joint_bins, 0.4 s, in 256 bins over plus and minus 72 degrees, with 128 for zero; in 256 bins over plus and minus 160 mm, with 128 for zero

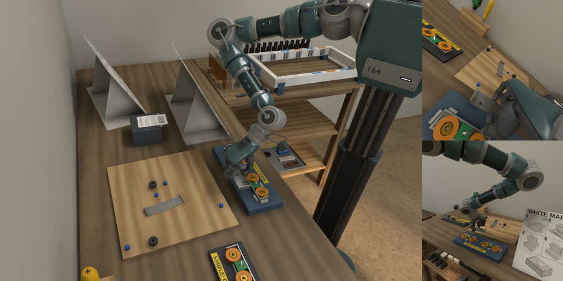R joints 44 68 -99 127 3 -75 116, 350 -252 71, 0 0 -100, 88 -48 0, 18, tips 17 23 108, 18 67 108, 6 45 63, -10 42 56, -22 42 51. Torso joints 883. Base. Camera 968 119 754, -63 -49 -60, -64 77 4

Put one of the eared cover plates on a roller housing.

120 115 125 132 120 110 136 7 128 128 128 128 128 128 128 128 128 128 128 128 128 128 128 129 128 128 128
